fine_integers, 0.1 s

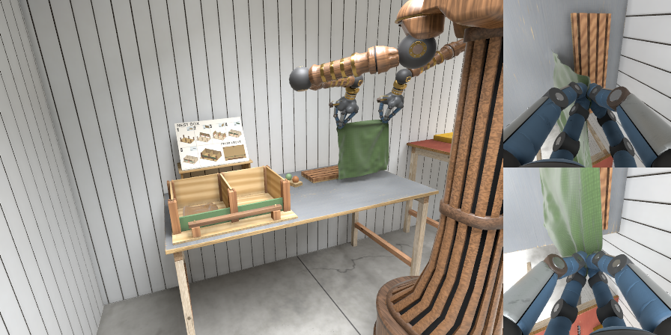R 659 -174 397, 43 -1 -91, 62 -72 30, 2, tips 0 -11 181, 8 1 179, 1 11 184, -10 -3 184. L 664 147 397, 43 -1 -91, 66 69 30, 0, tips 0 11 182, 12 0 182, 0 -6 182, -15 3 175. Base. Camera -776 1164 683, 91 -28 -30, -31 -95 -7
65872,-17421,39716,26994,10824,5961,217,0,-1062,18145,779,140,17903,105,1115,18419,-1000,-340,18363,66379,14672,39689,10708,25052,2243,0,0,1122,18186,1171,-16,18249,-36,-558,18190,-1457,252,17488,0,0,0

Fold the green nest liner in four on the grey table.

66041,-17771,39601,26973,10784,5928,0,0,2682,15306,-3659,14,14011,2,-4625,13906,4702,-23,13872,66508,14619,39589,10704,25056,2235,0,0,-2744,15303,-4002,21,13877,4,4571,14031,1911,14,14840,-758,702,0
